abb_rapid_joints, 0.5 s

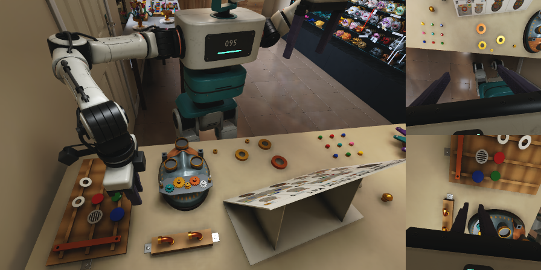R joints 112 61 -114 80 102 -87 119, 501 -436 131, 0 1 -100, -97 23 0, 26. L joints 154 38 -113 103 -39 100 -121, 332 170 380, 0 0 -100, 0 -100 0, 128. Torso joints 381. Base. Camera 791 -383 610, -65 29 -70, 38 93 4
T_ROB_R: MoveAbsJ [112.1,61.0,-114.4,79.8,101.6,-87.0,119.4], vmax, fine, tool0;
T_ROB_R: g_MoveTo 26.3;
T_ROB_L: MoveAbsJ [153.8,37.6,-112.9,102.8,-39.0,99.6,-120.8], vmax, fine, tool0;
T_ROB_L: g_MoveTo 128.0;
Set_torso [381.5];
Set_base [0.0,0.0,0.0];

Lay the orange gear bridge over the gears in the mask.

T_ROB_R: MoveAbsJ [101.6,58.7,-112.6,55.3,102.4,-82.9,97.8], vmax, fine, tool0;
T_ROB_L: MoveAbsJ [153.8,37.6,-112.9,102.8,-39.0,99.5,-120.8], vmax, fine, tool0;
Set_base [-0.2,-0.1,0.0];
